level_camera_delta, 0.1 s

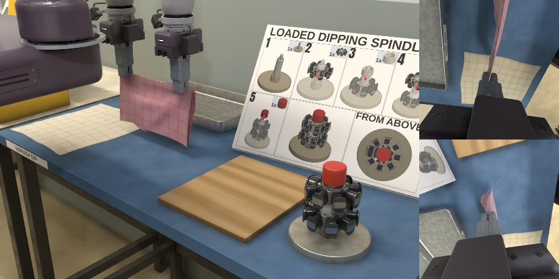R -68 307 1040, 0 100 -1, -70 -1 -71, 3. L -209 305 1172, 0 100 -1, -70 -1 -72, 3. Base. Camera 466, -1 38 92, 100 2 0

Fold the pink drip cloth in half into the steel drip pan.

R504505546500500500498 L502505547501500500497 B500500500
